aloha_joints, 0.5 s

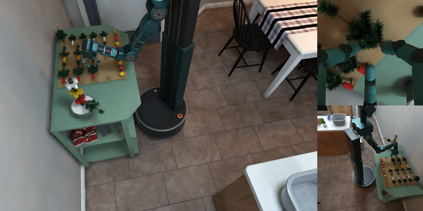R joints 25 25 97 -44 -107 -111, 450 -261 943, 8 -7 -99, 36 93 -3, 38, tips 0 -27 152, 24 14 153, -24 14 153. Torso joints 720. Base. Camera 749 826 2048, -35 -40 -85, -78 63 2
[0.443, 0.442, 1.688, -0.763, -1.862, -1.941, 0.26, 0.000, -0.027, 0.152, 0.024, 0.014, 0.153, -0.024, 0.014, 0.153, 0.720, 0.000, 0.000, 0.000]

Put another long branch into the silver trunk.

[0.445, 0.432, 1.660, -0.764, -1.833, -1.910, 0.26, 0.000, -0.027, 0.152, 0.024, 0.014, 0.152, -0.024, 0.014, 0.152, 0.720, 0.000, 0.000, 0.000]
